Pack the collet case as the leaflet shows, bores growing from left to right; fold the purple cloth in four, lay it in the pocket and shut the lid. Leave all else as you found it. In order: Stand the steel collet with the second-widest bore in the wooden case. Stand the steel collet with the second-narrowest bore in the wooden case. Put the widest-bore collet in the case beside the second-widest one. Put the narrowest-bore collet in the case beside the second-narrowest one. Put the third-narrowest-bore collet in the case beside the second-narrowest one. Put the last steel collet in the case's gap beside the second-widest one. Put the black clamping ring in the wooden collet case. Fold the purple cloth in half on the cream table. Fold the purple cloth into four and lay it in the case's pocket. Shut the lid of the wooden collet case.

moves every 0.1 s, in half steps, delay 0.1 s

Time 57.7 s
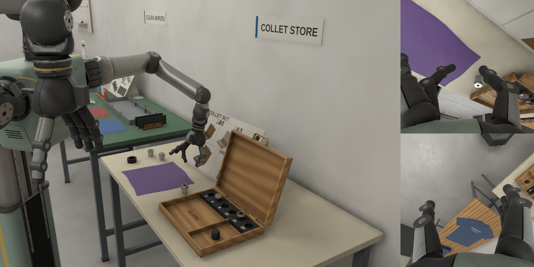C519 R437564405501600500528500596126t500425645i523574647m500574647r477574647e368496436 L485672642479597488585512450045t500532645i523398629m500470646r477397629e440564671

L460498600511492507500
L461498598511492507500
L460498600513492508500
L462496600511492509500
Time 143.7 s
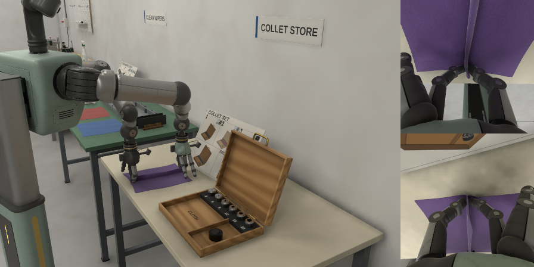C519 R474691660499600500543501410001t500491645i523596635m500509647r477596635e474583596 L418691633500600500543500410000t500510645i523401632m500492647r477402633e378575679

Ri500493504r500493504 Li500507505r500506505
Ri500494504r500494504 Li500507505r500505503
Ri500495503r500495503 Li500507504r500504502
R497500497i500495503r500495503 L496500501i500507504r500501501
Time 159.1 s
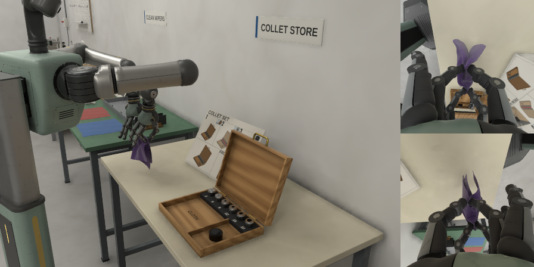C519 R434648652491599515415500448000t500491645i523578645m500509647r477578645e481560584 L419648667510599487583500556001t500509645i523414642m500490647r477418643e348558706

R442498443499468503500 L437498438498472501500t500493497m500509496r500502501e476496512
R443498445501468502500 L437498440498474501500t500492497m500511496e487482504
R446498448501470502500 L438498442498476501500t500491496i500496497m500512495r500502501e490490503
R456498459498476501500 L450498453500480500500t500490495m500514494
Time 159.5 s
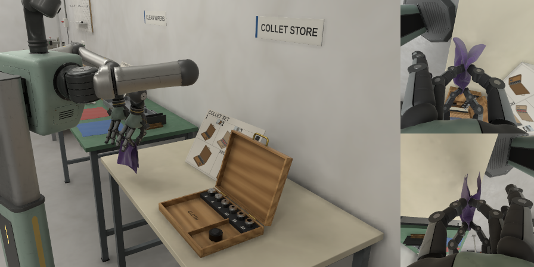C519 R422647640488598512430500429000t500491645i523578645m500509647r477578645e482559582 L405648654512599488570500572001t500509645i523415642m500490647r477420644e343557708

R470500472498484501500 L465500467500486500500t500491496i500496498m500512495r500502501
R485500486 L483500484498492501500t500493497m500509496r500501500
Li500495497r500499499
Lr500497499
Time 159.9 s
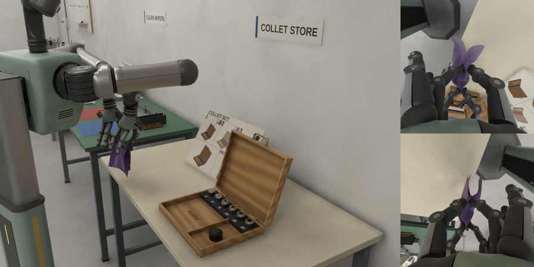C519 R416648635486599510437499422000t500491645i523578645m500509647r477578645e481559583 L399648648513598489562500578001t500508645i523412641m500490646r477422645e342558708

Li500498498m500509497r500497499
Li500499499r500498499
hold
R497498499500498500500 B498496497
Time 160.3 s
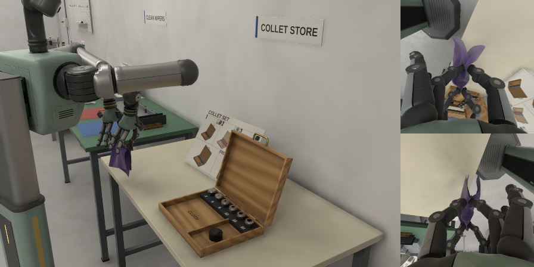C519 R417648635486599510437499422000t500491645i523578645m500509647r477578645e481559583 L399648649513598489563501578001t500508645i523413641m500490647r477419643e342558709

B495487490
L499498496i500496497r500499500 B490475481
B486465473
B482457466
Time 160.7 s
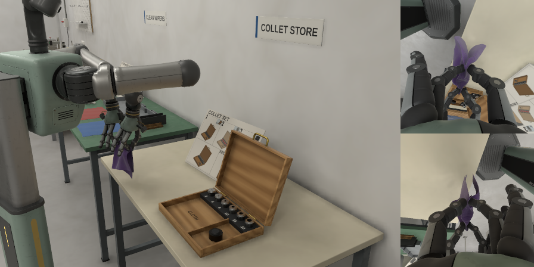C519 R422648626487599510435499424000t500491645i523578645m500509647r477578645e484559574 L405648641513598488566501575001t500508645i523413641m500490647r477418643e349558703

L503498491503500501500 B479450460
B477444456
B476442454
B475441453
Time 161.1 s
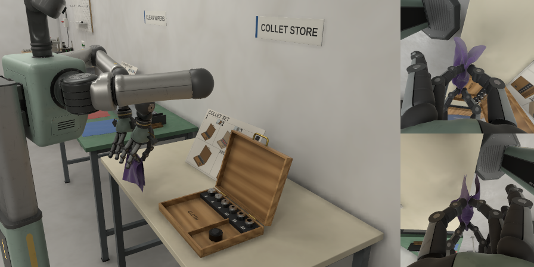C519 R439648592488599512426499433000t500491645i523578645m500509647r477578645e493559537 L424648609511599487575500567001t500508645i523414642m500490647r477417643e374558681

B475442453
B477447456
B478451459
B482458467
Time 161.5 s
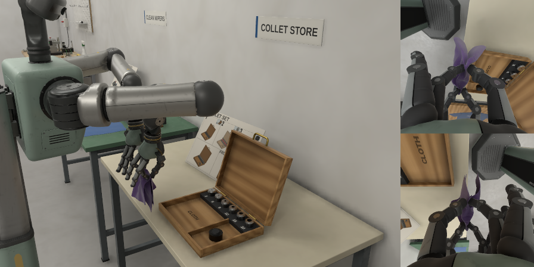C519 R452648554490598514417499444000t500491645i523578645m500509647r477578645e498559491 L440648572509599486583500556001t500508645i523414642m500490647r477417643e401558651

B486465473
B491476481
B495487489
hold
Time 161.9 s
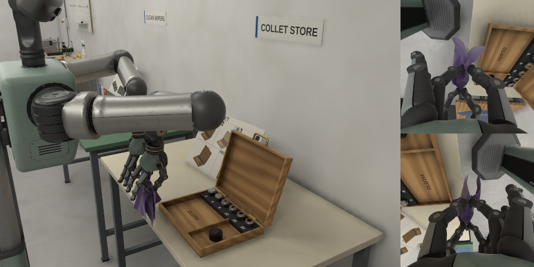C519 R457648533491598515413499451000t500491645i523578645m500509647r477578645e498559463 L446648552508599486587500549001t500508645i523414642m500490647r477417643e414558631

hold
hold
hold
hold
